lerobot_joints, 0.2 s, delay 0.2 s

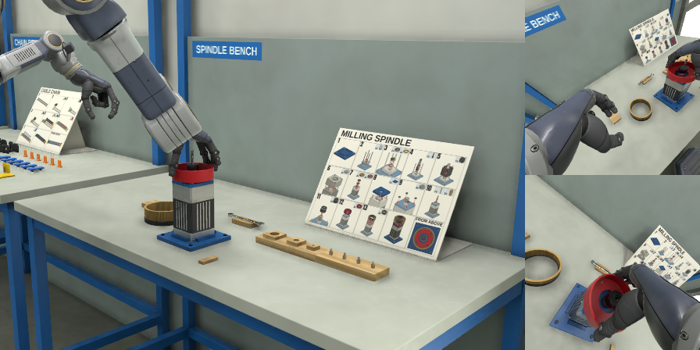R joints 12 36 -72 81 1 -74 63, 512 7 1040, 0 1 -100, 100 -3 0, 96, tips 15 -15 122, 21 105 124, 4 104 126, -12 101 122, -28 101 104. L joints 80 42 -59 88 70 -83 -20, 462 352 1153, -8 -33 -94, -97 26 0, 38, tips 15 -20 124, 23 -73 126, 7 -74 125, -10 -40 66, -21 -39 60. Torso joints 843. Base. Camera -478 -1222 1382, 70 68 -22, 70 -71 1
{"right_j1.pos": 12.3, "right_j2.pos": 35.6, "right_j3.pos": -71.5, "right_j4.pos": 80.9, "right_j5.pos": 1.0, "right_j6.pos": -74.1, "right_j7.pos": 63.1, "right_grip.pos": 100, "right_thumb_x.pos": 14.6, "right_thumb_y.pos": -14.8, "right_thumb_z.pos": 122.1, "right_index_x.pos": 20.9, "right_index_y.pos": 105.3, "right_index_z.pos": 124.2, "right_middle_x.pos": 3.9, "right_middle_y.pos": 104.1, "right_middle_z.pos": 125.6, "right_ring_x.pos": -12.4, "right_ring_y.pos": 100.8, "right_ring_z.pos": 121.8, "right_little_x.pos": -28.1, "right_little_y.pos": 100.5, "right_little_z.pos": 104.3, "left_j1.pos": 79.7, "left_j2.pos": 41.6, "left_j3.pos": -58.9, "left_j4.pos": 88.4, "left_j5.pos": 69.7, "left_j6.pos": -82.6, "left_j7.pos": -19.9, "left_grip.pos": 40, "left_thumb_x.pos": 14.7, "left_thumb_y.pos": -20.1, "left_thumb_z.pos": 124.0, "left_index_x.pos": 23.4, "left_index_y.pos": -73.4, "left_index_z.pos": 125.6, "left_middle_x.pos": 6.8, "left_middle_y.pos": -73.7, "left_middle_z.pos": 125.2, "left_ring_x.pos": -9.8, "left_ring_y.pos": -40.3, "left_ring_z.pos": 66.1, "left_little_x.pos": -21.1, "left_little_y.pos": -38.9, "left_little_z.pos": 59.8, "t1.pos": 842.6, "forward.pos": 0.0, "left.pos": 0.0, "turn_left.pos": 0.0}

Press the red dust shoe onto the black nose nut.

{"right_j1.pos": 12.1, "right_j2.pos": 35.9, "right_j3.pos": -71.3, "right_j4.pos": 80.7, "right_j5.pos": 1.3, "right_j6.pos": -74.3, "right_j7.pos": 63.0, "right_grip.pos": 100, "right_thumb_x.pos": 14.4, "right_thumb_y.pos": -18.7, "right_thumb_z.pos": 119.7, "right_index_x.pos": 21.1, "right_index_y.pos": 109.5, "right_index_z.pos": 121.7, "right_middle_x.pos": 3.7, "right_middle_y.pos": 107.9, "right_middle_z.pos": 124.4, "right_ring_x.pos": -12.0, "right_ring_y.pos": 104.4, "right_ring_z.pos": 121.7, "right_little_x.pos": -28.1, "right_little_y.pos": 104.5, "right_little_z.pos": 102.3, "left_j1.pos": 79.6, "left_j2.pos": 41.6, "left_j3.pos": -59.0, "left_j4.pos": 88.3, "left_j5.pos": 69.7, "left_j6.pos": -82.5, "left_j7.pos": -20.0, "left_grip.pos": 40, "left_thumb_x.pos": 14.4, "left_thumb_y.pos": -19.7, "left_thumb_z.pos": 124.1, "left_index_x.pos": 23.4, "left_index_y.pos": -73.4, "left_index_z.pos": 125.7, "left_middle_x.pos": 6.8, "left_middle_y.pos": -73.5, "left_middle_z.pos": 125.1, "left_ring_x.pos": -9.9, "left_ring_y.pos": -40.1, "left_ring_z.pos": 65.3, "left_little_x.pos": -21.3, "left_little_y.pos": -39.3, "left_little_z.pos": 59.4, "t1.pos": 842.7, "forward.pos": 0.0, "left.pos": 0.0, "turn_left.pos": 0.0}
